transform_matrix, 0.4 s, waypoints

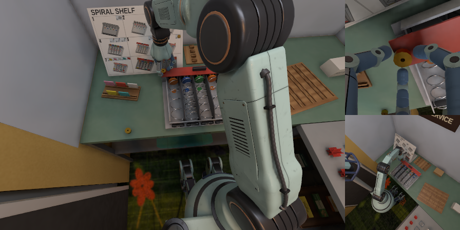R 531 208 90, -1 0 -100, -77 -64 1, 35, tips 0 -26 146, 22 12 146, -22 13 147. Base. Camera 40 205 602, 42 -4 -91, -9 -100 0
matrix: 0.636 -0.772 -0.012 0.531 -0.772 -0.636 0.001 0.208 -0.008 0.009 -1.000 0.090; gripper: 0.035; thumb: 0.000 -0.026 0.146; index: 0.022 0.012 0.146; middle: -0.022 0.013 0.147
base: 0.000 0.000 0.000

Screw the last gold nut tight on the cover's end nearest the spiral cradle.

matrix: 0.830 -0.558 -0.006 0.489 -0.558 -0.830 0.000 0.235 -0.005 0.003 -1.000 0.131; gripper: 0.044; thumb: 0.000 -0.030 0.146; index: 0.026 0.015 0.146; middle: -0.026 0.015 0.147
